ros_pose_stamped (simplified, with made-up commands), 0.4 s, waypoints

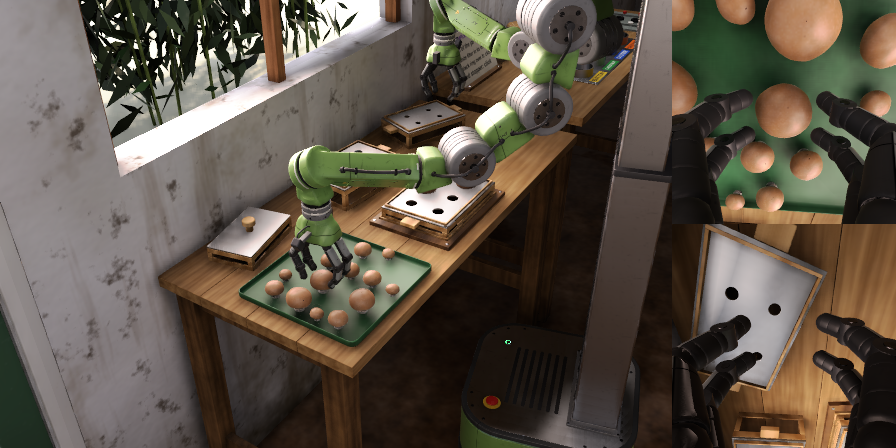R 428 -397 131, 0 0 -100, -97 26 0, 54, tips 18 -35 146, 18 35 146, -18 34 146, -18 -35 146. L 480 433 51, 0 0 -100, 99 -17 0, 52, tips 18 34 147, 18 -34 146, -18 -34 146, -18 33 147. Base. Camera -37 1559 960, 33 -78 -54, -93 -36 -5
right_pose: {position: {x: 0.4283, y: -0.3970, z: 0.1311}, orientation: {x: -0.609, y: 0.793, z: 0.003, w: 0.000}}
right_gripper: {position: 0.0536}
right_thumb: {thumb_x: 0.0184, thumb_y: -0.0348, thumb_z: 0.1464}
right_index: {index_x: 0.0184, index_y: 0.0348, index_z: 0.1464}
right_middle: {middle_x: -0.0184, middle_y: 0.0344, middle_z: 0.1463}
right_ring: {ring_x: -0.0184, ring_y: -0.0347, ring_z: 0.1464}
left_pose: {position: {x: 0.4804, y: 0.4331, z: 0.0506}, orientation: {x: -0.764, y: -0.645, z: 0.001, w: 0.001}}
left_gripper: {position: 0.0523}
left_thumb: {thumb_x: 0.0182, thumb_y: 0.0343, thumb_z: 0.1466}
left_index: {index_x: 0.0184, index_y: -0.0340, index_z: 0.1465}
left_middle: {middle_x: -0.0184, middle_y: -0.0344, middle_z: 0.1463}
left_ring: {ring_x: -0.0184, ring_y: 0.0334, ring_z: 0.1468}
base: {forward: 0.0000, left: 0.0000, turn_left: 0.000}

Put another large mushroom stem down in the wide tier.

right_pose: {position: {x: 0.4282, y: -0.3972, z: 0.1311}, orientation: {x: -0.609, y: 0.793, z: 0.002, w: 0.001}}
right_gripper: {position: 0.0541}
right_thumb: {thumb_x: 0.0184, thumb_y: -0.0343, thumb_z: 0.1463}
right_index: {index_x: 0.0184, index_y: 0.0343, index_z: 0.1464}
right_middle: {middle_x: -0.0184, middle_y: 0.0345, middle_z: 0.1464}
right_ring: {ring_x: -0.0184, ring_y: -0.0342, ring_z: 0.1464}
left_pose: {position: {x: 0.4800, y: 0.4330, z: 0.0389}, orientation: {x: -0.764, y: -0.646, z: 0.000, w: 0.001}}
left_gripper: {position: 0.0390}
left_thumb: {thumb_x: 0.0182, thumb_y: 0.0263, thumb_z: 0.1467}
left_index: {index_x: 0.0184, index_y: -0.0267, index_z: 0.1465}
left_middle: {middle_x: -0.0184, middle_y: -0.0271, middle_z: 0.1464}
left_ring: {ring_x: -0.0184, ring_y: 0.0258, ring_z: 0.1469}
base: {forward: 0.0002, left: 0.0000, turn_left: 0.000}
